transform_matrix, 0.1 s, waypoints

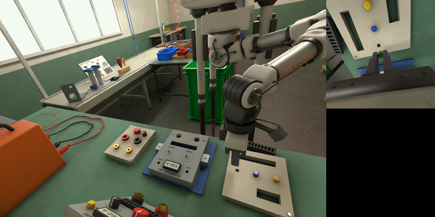R 676 131 71, 0 0 -100, 100 4 0, 13. Camera 1027 161 468, -70 -51 -50, -49 85 -17
matrix: -0.043 0.999 0.004 0.676 0.999 0.043 0.000 0.131 0.000 0.004 -1.000 0.071; gripper: 0.013

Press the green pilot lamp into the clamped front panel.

matrix: -0.034 0.999 -0.004 0.711 0.999 0.034 0.003 0.074 0.003 -0.004 -1.000 0.102; gripper: 0.000
